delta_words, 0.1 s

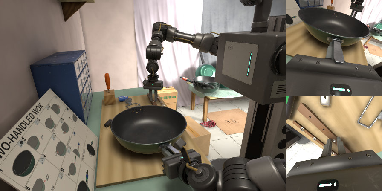R 44 427 1017, 0 100 0, -94 0 33, 18. L 64 412 505, -35 24 91, 93 0 36, 7. Base. Camera 475, -2 36 93, 100 5 0

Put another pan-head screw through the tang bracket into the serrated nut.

R right 0 L right 0 close 6 B500500500
